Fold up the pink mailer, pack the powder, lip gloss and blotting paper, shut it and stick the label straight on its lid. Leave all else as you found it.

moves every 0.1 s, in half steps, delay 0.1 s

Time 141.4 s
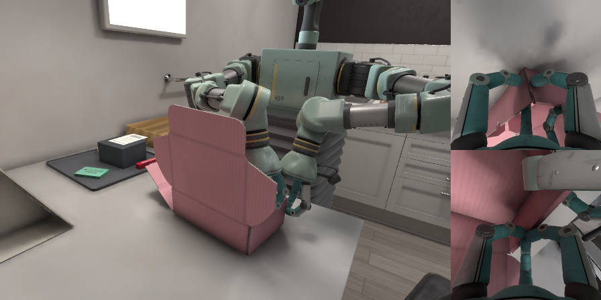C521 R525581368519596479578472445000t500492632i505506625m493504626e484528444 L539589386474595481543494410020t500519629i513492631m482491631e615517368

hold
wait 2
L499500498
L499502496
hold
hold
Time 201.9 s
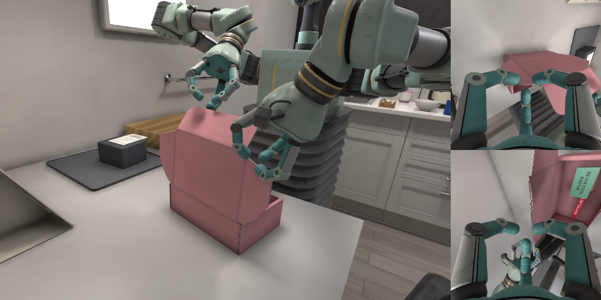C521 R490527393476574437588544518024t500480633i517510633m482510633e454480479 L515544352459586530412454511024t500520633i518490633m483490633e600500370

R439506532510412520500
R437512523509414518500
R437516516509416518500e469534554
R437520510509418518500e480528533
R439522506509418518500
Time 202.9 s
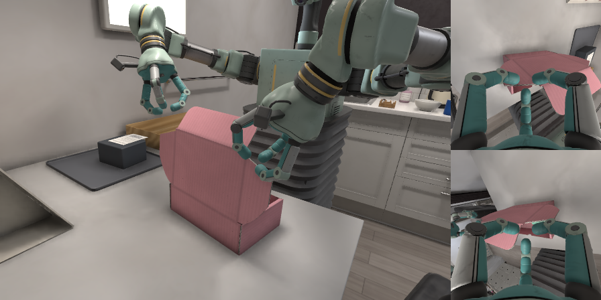C521 R466535401529584454499548588024t500480633i517510633m483510633e440492498 L515544352459586530412454511024t500520633i518490633m483490633e600500369

R503548480502478506500
R504526489
hold
hold
hold
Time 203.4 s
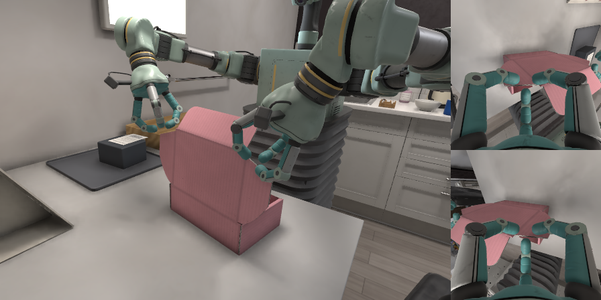C521 R465544397533586462481546587024t500480633i517510633m483510633e442497491 L515545352459586530412454511024t500520633i518490633m483490633e601500369

R501498502
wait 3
L501498504
R503496500 L499496506
hold
hold
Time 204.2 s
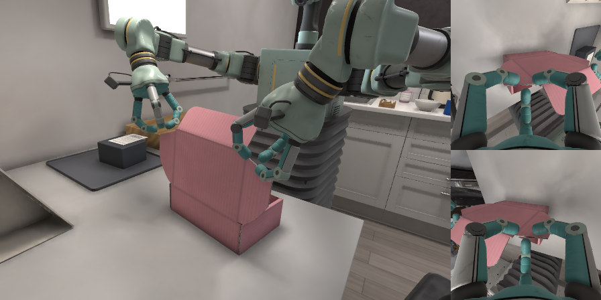C521 R465545397533586461481546587024t500480633i517510633m483510633e442497491 L515544352459586530412454511024t500520633i518490633m483490633e601500369

hold
R498504514495500504500 L512506503494502505500
R497512525492500506500 L522514503489502509500
R497518535489500509500 L530524502487504510500
R497520535489500511500 L528530504489502511500
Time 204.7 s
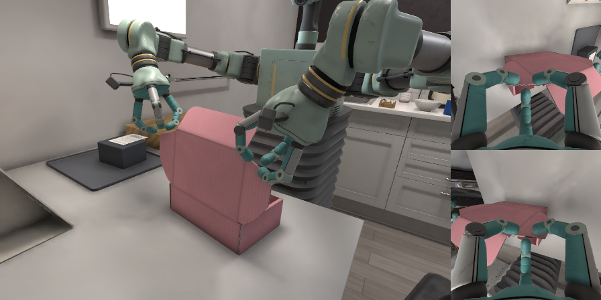C521 R465546399531586459480548585024t500480633i517510633m483510633e441497493 L516546352457586527413452513024t500520633i518490633m483490633e604501369

R497534525 L517544502
R494550512 L507556499
R496564501498498501500 L499560498502498499500
R495566496500502500500t500501500i499500500 L496554498506492495500t500499500i499500500m501500500
R499546496507514492500t500503498i497498498m503498498 L493532501513480490500i499501500m501501500
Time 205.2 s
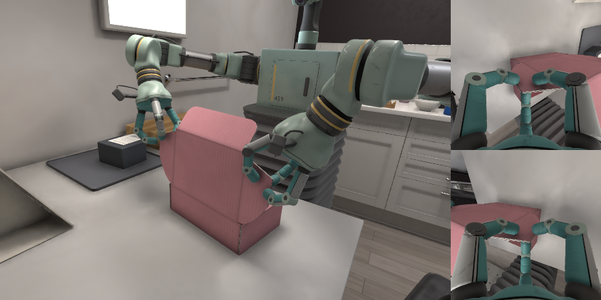C521 R464555402527585456477551583024t500480633i517510633m483510633e438502499 L519557351454585525415449515024t500520633i518490633m483490633e610507368

R505518496514528482500t500502500i499499500m502499500 L492510506521468484500
R509498495519538475500t500502499i497498499m503498499 L492496509528460481500t500497498i497502498m503502498
R509492495522540473500t500501501i499500501m501500501 L495492509530458480500t500498500i498501500m502501500
R508492494524542472500t500502499i497498499m503498499 L493492508530458480500t500498499i496502498m503502498
R506492495524542472500t500499500i501500500m500500501 L493492508530458480500t500495498i493504496m507504496
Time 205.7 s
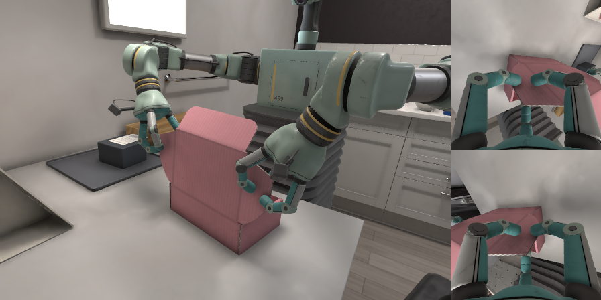C521 R464559401530586459503542591018t500483632i514508632m485509632e438505496 L517559352458586528409460485019t500517632i515491632m485491632e606508368

R510494500523544474500t500500501i501500501 L499494511528456481500t500493496i491505494m509505494
R511496504522546476500t500500501i501501501 L505496516524452482500t500501501i502498502m498499502
R516498511518548478500 L511498517522450483500i504495504
R518498514517548479500i500501500 L513498520521450484500i504493504m496499503
R517500515517548479500e500494503 L510500520522450486500i502494503m497501502
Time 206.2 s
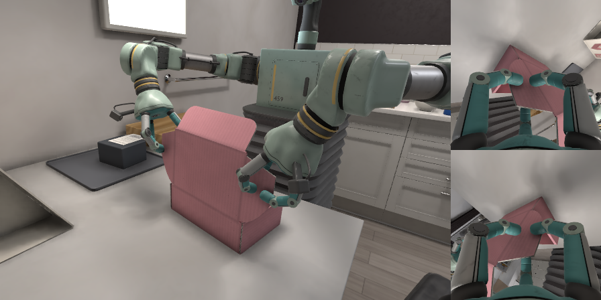C521 R466559401533586462540524589019t500483633i516507633m485510633e439505494 L517559354459586531416478449017t500516632i515494632m486490633e605507368

R518500514517550479500i499502500e500494503 L509502521520450487500
R520500510515550481500i498503500m499498499 L506502521521448488500m499503500
R523500507514550479500m499497499 L504502522520448490500i500496501m500503499
R524500504513550480500i497504500 L503500523520448490500e518496501
R524500504511552479500m500496499 L501500524518448491500i499496500m501503498e518496501
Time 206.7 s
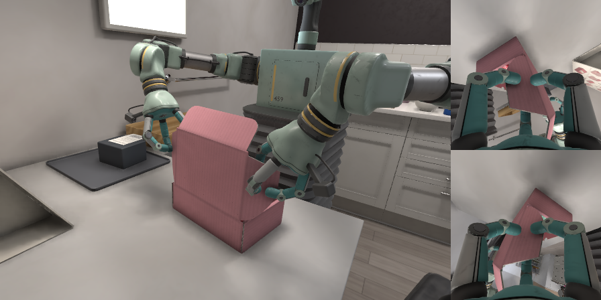C521 R470559403532586460571506570020t500483633i517507633m485510633e439504496 L519559358456586528440495420021t500517632i517492633m483490634e610508368

R522500503510552480500i496504500 L500500523519446493500m501503498
R521500501508552478500 L497500522519446495500i498496500m502503498
R522500498508552478500i496504500m501497499 L496498521520446497500i497496501
R520498497507552477500 L495498519519446498500m502503499
R521498494506552478500i496504500 L492498519520446500500
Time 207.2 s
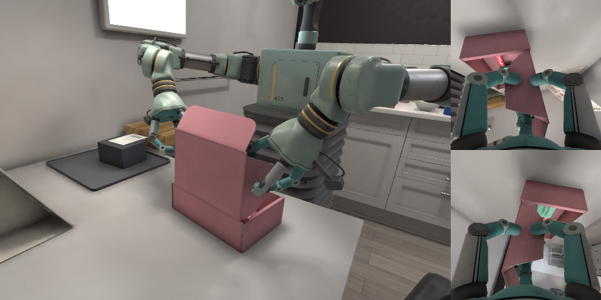C521 R474560403529584454592490539019t500483633i516508633m484509633e438504498 L518560362451584521475509404020t500517632i516491633m484491633e615508368

R521498494503552478500m502497499 L490498520520446503500i497496500
R521500491502552476500i496505500 L489500521518446504500m503503498
R522502493497548477500 L492502522515450509500
R525510503486536488500m503496498 L501508524499466518500i497496500
R529520518474522502500 L516518528481482527500m504503498
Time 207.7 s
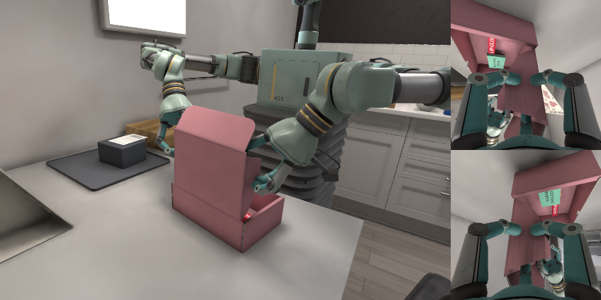C521 R478560401524580445597474504019t500483633i514508633m483509633e438506498 L516560365442581511511521403019t500517632i515491633m484491633e620509368

R533530530465506517500i498504500m504496497 L527526532464496533500i497497500
R533540536462494527500i499504501 L531536534460504533500
R530546532463486534500i500505501m505497497 L530544532457508533500m505504497
R526548530465480537500t500497500i503506502m503498497e497558520 L528550529459510529500i499498501
R517536525475470540500i505506502 L519538521470508520500
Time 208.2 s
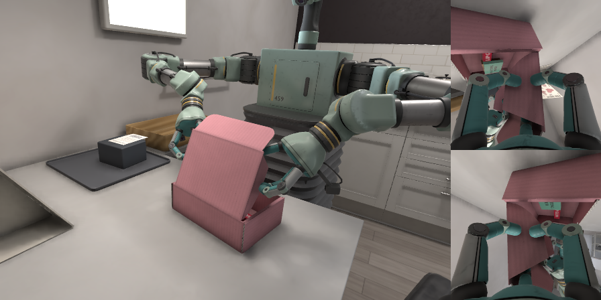C521 R484567406512567427599491508018t500483633i512508631m483509633e436515504 L521566371425565492510499401018t500517632i513491632m484491633e633517371

R510520520486460544500t500496500i507507503m501500498
R506506518494452545500i506507502m500500498 Li501497502
R509502521499454544500i505505502m499501498 Li501497502m505503496
R519502531499468531500i504503501m499502499e498468501 L501500502i502496502
R527506542m499502500 Li502496503
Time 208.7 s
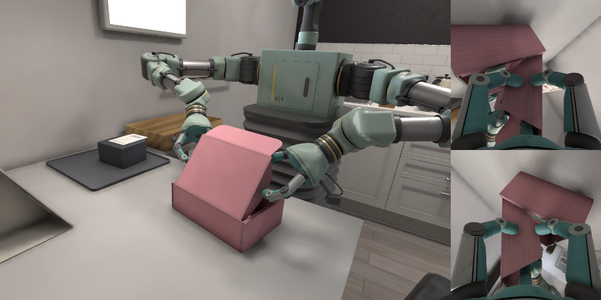C521 R487571410514565425590522536028t500478633i520515633m483509631e435515506 L522570373420559488508490401017t500517632i513492631m485492633e639524373

R520508553499494506500i499497500m498502502 Li503496503
R502506559i498496499
R476494564503502500500i498496499 Li503495503
R462476565509510498500e491468570 Lm505503497
R469430549522528496500i499498500e503416523
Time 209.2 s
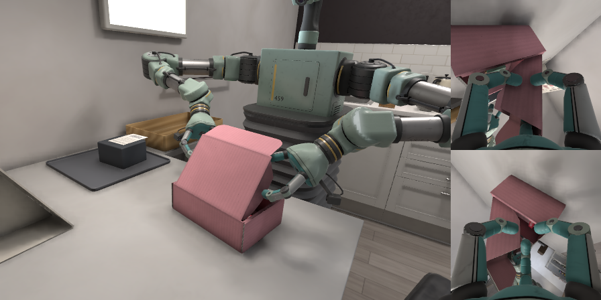C521 R487572421514566426588526540029t500478633i520512633m481511632e434515513 L523570373420559488508490401017t500517632i514492632m485492632e639524373

R489384531536544495500i499499500e520366470 Li502495503
R509352515548556496500t500502499i496498498m503498499e541326425
R526348505552562495500t500500499i499500499m500500501e565316404 Li502495503
R557372479555566496500t500502499i497498499m503498499 Li502495503
R589404449555566496500t500499500i501500500m500500501
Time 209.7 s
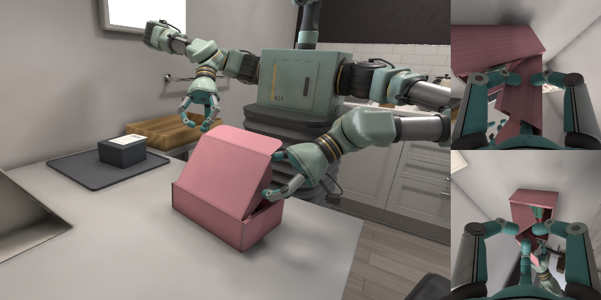C521 R485548426495583445598515513025t500479632i517510632m482510632e438488509 L522570373420559488508490401018t500517632i515492633m485492633e639524373

R615436424552564495500t500502499i498499499m503499498
R627458409548558496500t500504499i495497498m505497497 Lm505502497
R624482409530540497500t500501501i500500501m499500500
R609500416516520498500m498501502 Li501495503
R578508440 Li500495502
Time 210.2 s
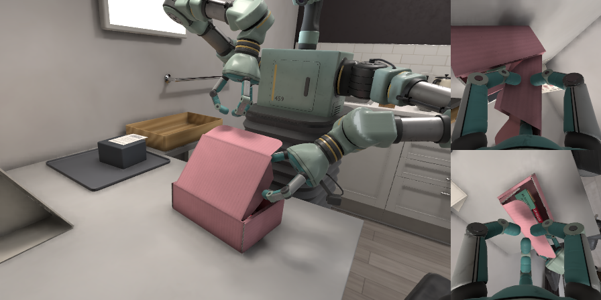C521 R508538410482596481596513477020t500481632i515509631m485509631e466468472 L523570373420559488508490401019t500517632i516491633m485491633e639524373

R543506464
R517502487 Lm505504496
hold
R501498502
hold
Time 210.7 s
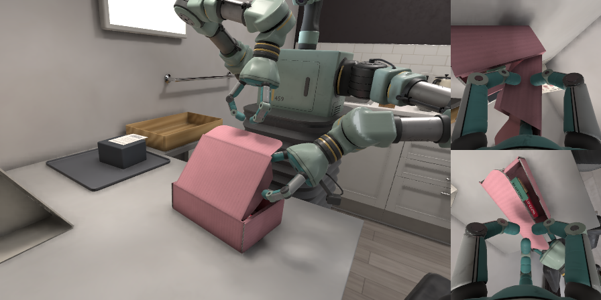C521 R516539404482597482596513476023t500481633i517510632m483510633e476469462 L523570373420559488508490401019t500517632i516491633m485491633e638524373

Li499496501
hold
R500498503
hold
R497498502
Li499496501
Lm505504496
Li498496501
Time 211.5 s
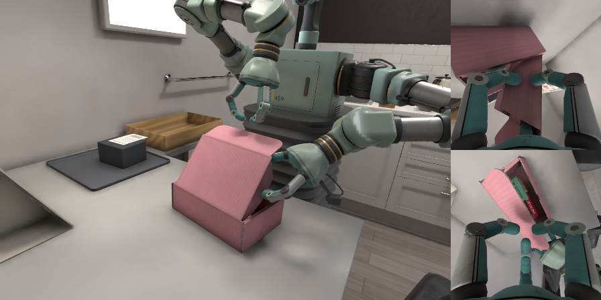C521 R516539403482597482596513477023t500481633i517510632m483510633e476469462 L523570373420559488508490401019t500517632i515491633m485491633e639524373

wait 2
R504514512498498501500
R507530519497498502500
R509538521495498504500e499512493
R507534515495500504500 Lm506504496
R501526504494500505500
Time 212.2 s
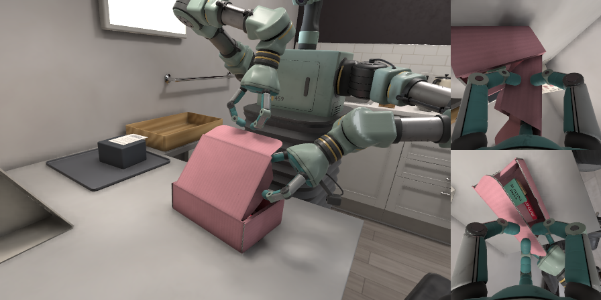C521 R517544406481596480596514477023t500481633i517510632m483510633e476471461 L523570373420559488508490401019t500517632i515491633m485491633e639524373

R496522498492500506500 L500498503500500500500m506505496
R490516493491500507500
R488512491491500507500 L500498503497502500500t500503500i500495500m504503496
R491508492492500506500 L502498503490510497500i501495500
R495504496t500499500 L505498506481520492500t500504501i503494501m502502497
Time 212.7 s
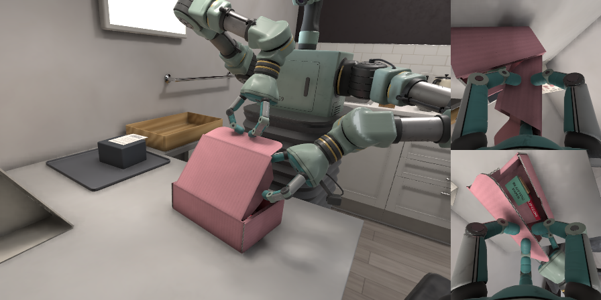C521 R516548404477594474596517476023t500481632i517510632m483510632e476472460 L523570373421560488507489401020t500518632i515491632m484491632e638524373

Rm499501500 L509498508474526490500t500503500i504493501m501501497
L511500511471530489500t500503500i505493501m500500498e498468497
L511498511470530488500t500503500i505494501m498498498
L511498511470530488500t500503500i505495500m497498499
L513498513471528489500t500503500i504496500m495497500
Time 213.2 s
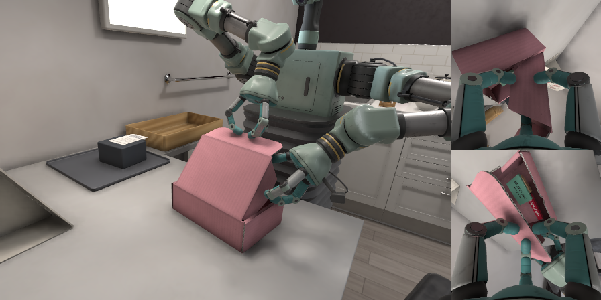C521 R515549403475593473595518476024t500480632i518510633m483510632e477472460 L525571374423563491486471405030t500523633i521485633m483491630e639519372

Ri499500500 L516500518475524491500i502500500m495497502
L525502526484516495500i500503500
Rt500500501m500500501 L536504533492508496500t500502500i500503500m497498502
Ri499500500 L546504523t500502500i500502500m498498501
L554502504t500504500i502500500m497497501e549492518
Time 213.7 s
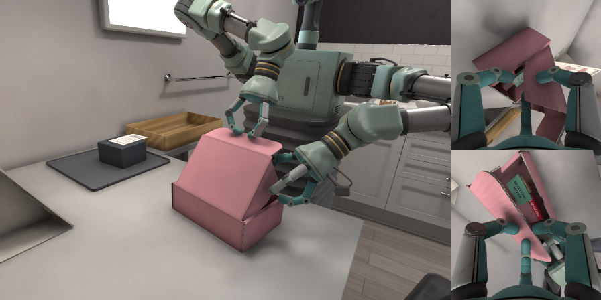C521 R515549403475593473595518476025t500480633i518510633m482510633e477472460 L530572378425566493472459413038t500526632i524485633m477487632e641516373

L558500483
L555498470
L540498474
Ri499500499 L525498483m499500500
L511498494
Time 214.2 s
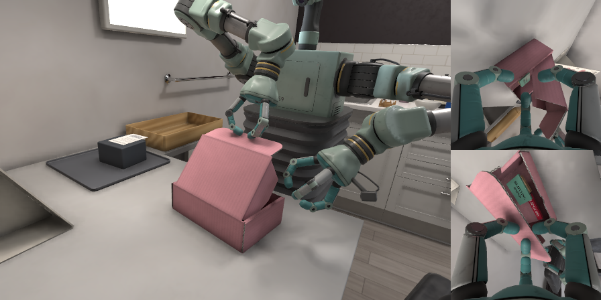C521 R515549403475593473595518476025t500480633i518510633m482510633e477472460 L541572374425566493472460413043t500530632i526485633m475485633e652514378

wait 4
Rt500500499
Rm500500499 L498496504
hold
hold
Rt500500501 L497498502
hold
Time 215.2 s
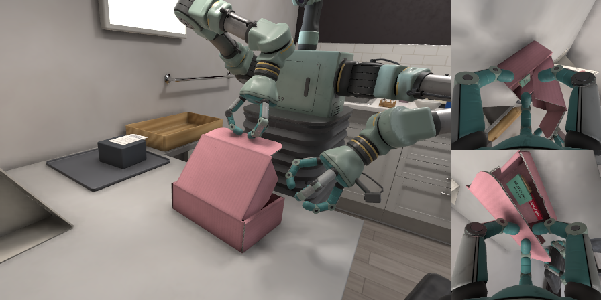C521 R515549403475593473595518476024t500480632i517510632m482510632e476472460 L542572373426566493472460413044t500530632i526485633m474485633e653514378

hold
hold
L503482485502508499500t500503501i503499501m498499501
Ri499499500 L506466465503516498500t500501500i501500500m500500499e500478500
Re500500497 L492456448503522498500t500504503i504498503m496498503e484476492
L468458442506524498500t500503503i502499501m498499501
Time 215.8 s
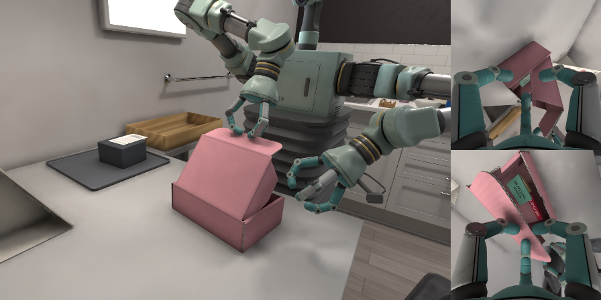C521 R515549403475593473595518476024t500480633i517510632m482510632e477472460 L542570371426567496469461414047t500532633i527485633m473485633e653512378

L444466440506526498500t500505505i505497505m494497506
L430468438506528498500t500503503i503498503m497498503
R498498504500500500500 L425472442506528498500t500504505i505497507m495497507
R500498503i499500500 L424474447508528497500t500504504i502499503m498499503
L424478460506528498500t500506506i505497507m495497507
